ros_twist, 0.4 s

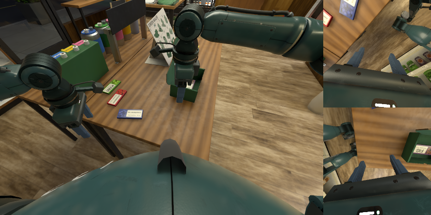R 436 -40 214, 1 0 -100, 100 0 1, 71. L 318 270 153, 0 0 -100, -96 -29 0, 71. Base. Head 3 50. Camera 106 4 515, 64 4 -77, 6 -100 0

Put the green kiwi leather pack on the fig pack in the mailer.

right_twist: {linear: {x: 0.000, y: 0.000, z: 0.000}, angular: {x: 0.00, y: 0.00, z: 0.00}}
right_gripper: {position: 0.071}
left_twist: {linear: {x: 0.000, y: 0.000, z: 0.000}, angular: {x: 0.00, y: 0.00, z: 0.00}}
left_gripper: {position: 0.071}
cmd_vel: {linear: {x: 0.084, y: 0.166}, angular: {z: 0.064}}
head: {pan: 0.00, tilt: 0.00}
